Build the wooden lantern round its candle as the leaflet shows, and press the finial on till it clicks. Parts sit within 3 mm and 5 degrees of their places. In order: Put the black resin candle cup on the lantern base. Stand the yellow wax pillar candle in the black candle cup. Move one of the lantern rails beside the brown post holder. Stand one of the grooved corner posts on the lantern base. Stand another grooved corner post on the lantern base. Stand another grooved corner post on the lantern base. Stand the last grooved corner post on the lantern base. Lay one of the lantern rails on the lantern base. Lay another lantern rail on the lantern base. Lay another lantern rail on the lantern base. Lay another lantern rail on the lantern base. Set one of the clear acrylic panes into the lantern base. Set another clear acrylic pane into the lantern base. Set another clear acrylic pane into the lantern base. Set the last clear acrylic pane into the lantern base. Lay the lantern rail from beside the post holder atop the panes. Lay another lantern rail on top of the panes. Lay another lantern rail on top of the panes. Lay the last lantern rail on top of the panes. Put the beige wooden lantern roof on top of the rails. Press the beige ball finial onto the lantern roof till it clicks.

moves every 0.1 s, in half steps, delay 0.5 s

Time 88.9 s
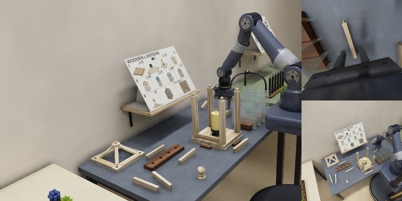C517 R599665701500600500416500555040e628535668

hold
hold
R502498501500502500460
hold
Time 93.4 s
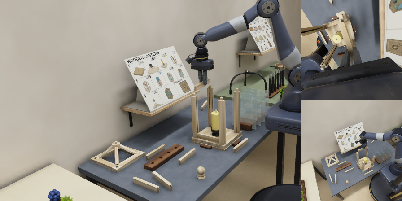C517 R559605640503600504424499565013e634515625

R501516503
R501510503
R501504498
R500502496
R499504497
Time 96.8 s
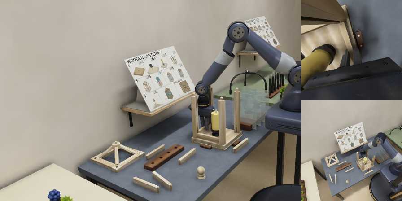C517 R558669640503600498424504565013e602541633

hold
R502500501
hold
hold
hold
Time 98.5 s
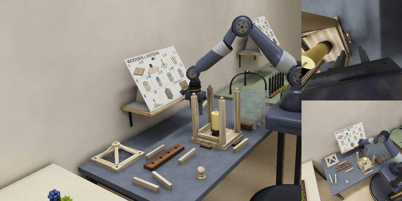C517 R548645650504600497424505565040e610533636

R575474599502490501500
R570482604502490501500
R556500610502490501500
R540520615502490501500
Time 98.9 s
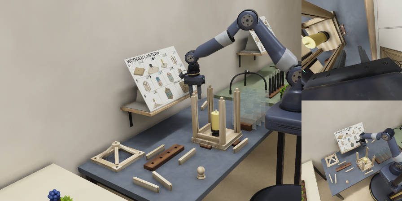C517 R554628665503600498423504563040e621525641

R523538616502490501500
R513548615502490501500
R509554613502490501500
R507554612502490501500
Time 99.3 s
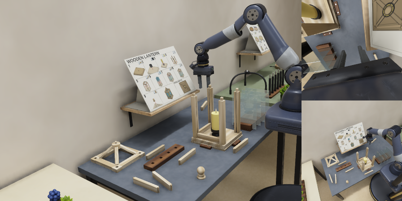C517 R571623691502600498417503556040e629523650

R506554611504490502500
R506556611504490502500
R506558611504490502500
R505562608501490503500
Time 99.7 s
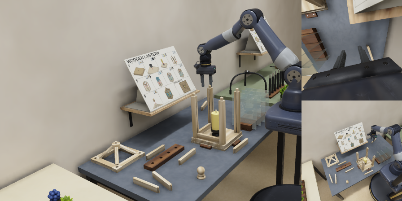C517 R574632714502600499414502551040e626534665

R503570585501492503500
R503578555
R500566527502498501500
R499548506
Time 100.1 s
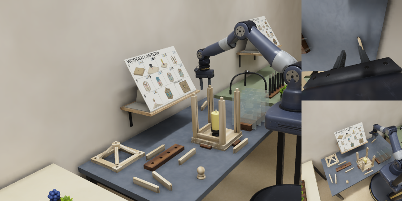C517 R576645742501600500410501543040e623553681

R496524498
hold
hold
R501498498
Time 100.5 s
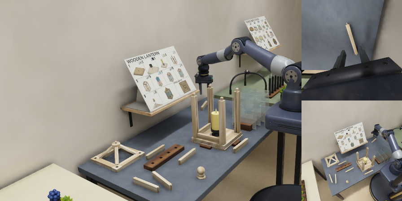C517 R577659755501600499408501540040e622573691

hold
hold
hold
hold
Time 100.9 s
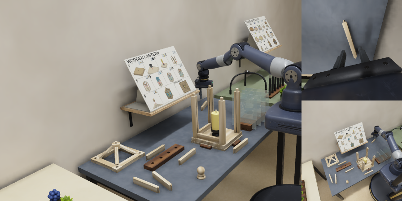C517 R576664756500600500408500539040e621575691

R500498496
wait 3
R501524498
R499550497
R499554497
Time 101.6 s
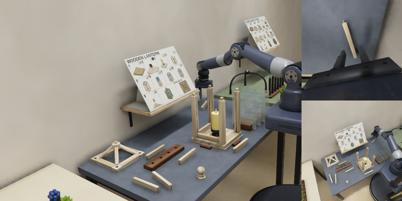C517 R576664755500600500408500539040e621575691

R501540498
R503520499
R502504501
hold
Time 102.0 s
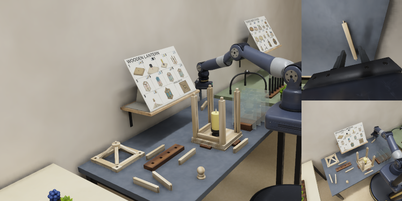C517 R576670755501600500408501539040e621579692

hold
R501498498502500501460
hold
R501498498500500500500
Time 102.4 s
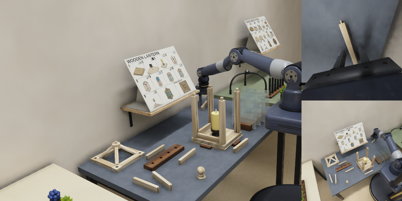C517 R576675755500600500408500539040e620583692

hold
hold
hold
hold
hold
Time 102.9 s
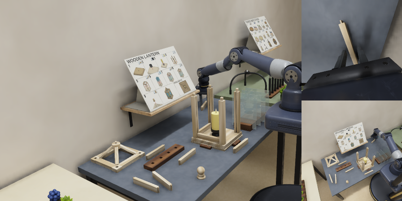C517 R576675755500600501408500539026e620582692

R501474498
R501448494500498500500
R502424470500482500500
R504412439500466500500
R505410412501452498500
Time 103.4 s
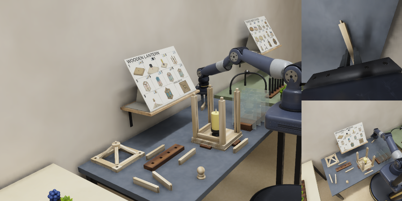C517 R576675755500600500408500539013e620582692

R506420397501442498500
R507426391500438500500
R508428389498438499500
R507428386498436499500
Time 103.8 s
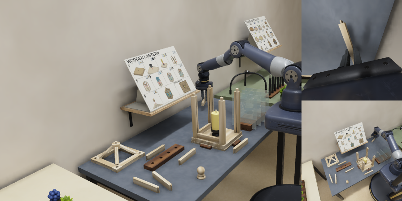C517 R576661748500600501404500527013e621565687

R505428386500436500500
R505428386500436500500
R506428388500436500500
R507428391500438500500
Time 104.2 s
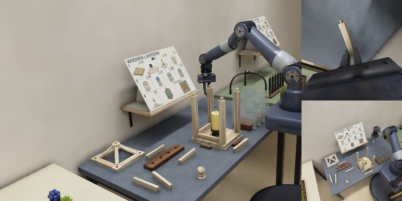C517 R578642722500600502403500476013e625540672

R506428388498436499500
R506430388498436499500
R504428387500436500500
R505426386500436500500
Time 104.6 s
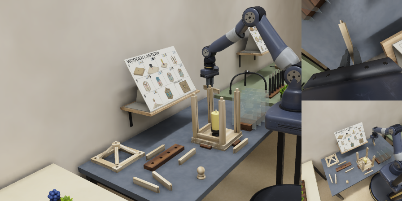C517 R579627697498600503426501433013e632523653

R505430386498434499500
R506442384497434501500
R508454376497432501500
R509468370500430500500
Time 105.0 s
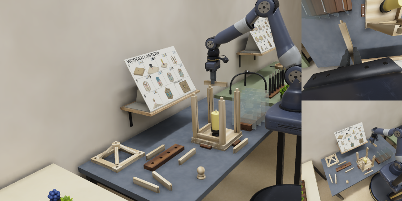C517 R580613676498600502460501409013e643513637

R509478370500430500500
R508482367497428501500
R509486370496430500500
R509504387497438501500
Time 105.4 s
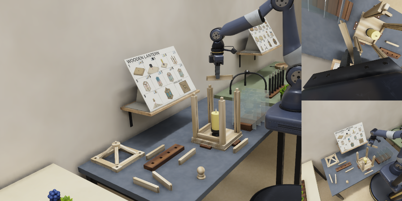C517 R582600646497600501515501401013e656508624

R506524411497450501500
R503538447498472499500
R501540480498490499500
R501524498
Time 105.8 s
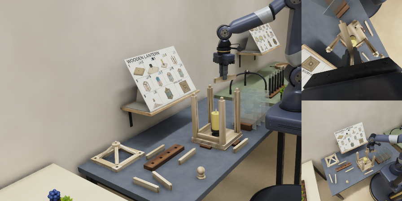C517 R583597621497600499558501419013e663507619

R500506500
hold
hold
hold
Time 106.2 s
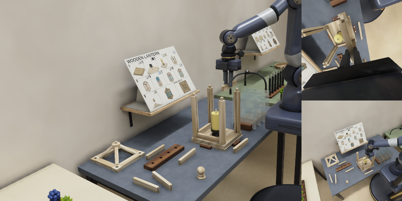C517 R584605609498600497576500435013e660507617

hold
R501500503
hold
R501500503
hold
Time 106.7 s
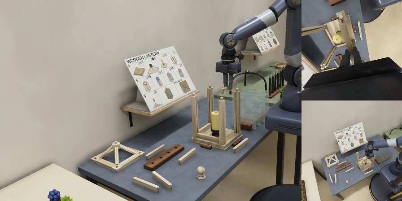C517 R584605609497600497576500435013e659507617

hold
R504508505
R506518505
R504522505
R500520504
R501516503
R502510501
R504506502
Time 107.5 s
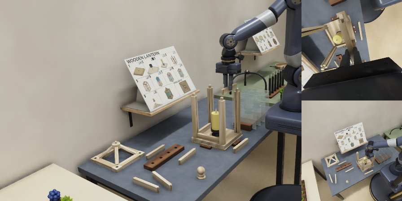C517 R584608609497600497576500435013e659507617

R504504505
R503504504
R502506501
R500508500
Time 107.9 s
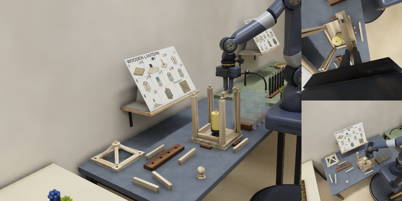C517 R584611610497600497576500435013e656508617

R500508500
R500506500
hold
hold
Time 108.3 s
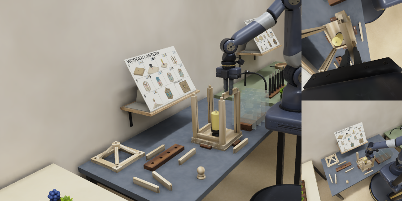C517 R585612610497600497576500435013e656508617

hold
R502520501502500501500
R502544501504500500500
R502568501508498502500
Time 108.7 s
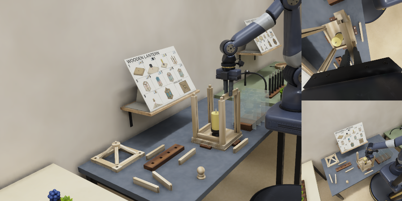C517 R584614610497600497576500435013e655508617

R501582503510498503500
R502588501506500501500
R500588500
R502588501
R502586501
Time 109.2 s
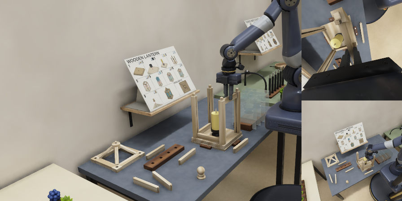C517 R584623610497600501576503435013e649509616

R502588501
R500586500
R500578500
R502566501
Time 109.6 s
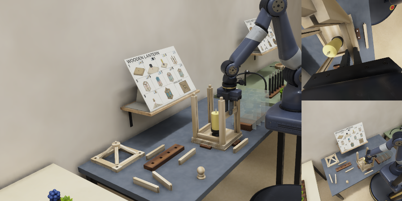C517 R584645610497600503576505435013e633515614

R502546501
R502530501
R501514503
hold
